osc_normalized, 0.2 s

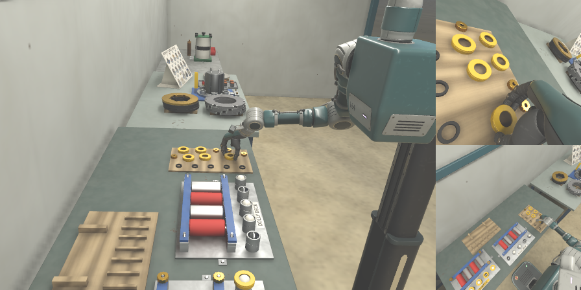R 362 -521 24, 0 0 -100, 63 -78 0, 43, tips 15 18 124, 24 76 125, 6 76 125, -10 40 62, -21 39 56. Base. Camera 495 815 693, -5 -91 -42, -100 3 5

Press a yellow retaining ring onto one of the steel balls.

[0.000, 0.040, 0.168, 0.001, 0.002, 0.027, 0.41, -0.005, 0.010, 0.001, 0.000, -0.010, -0.001, 0.001, -0.007, 0.002, 0.000, -0.001, -0.009, -0.001, 0.000, -0.006, 0.000, 0.000, 0.000]
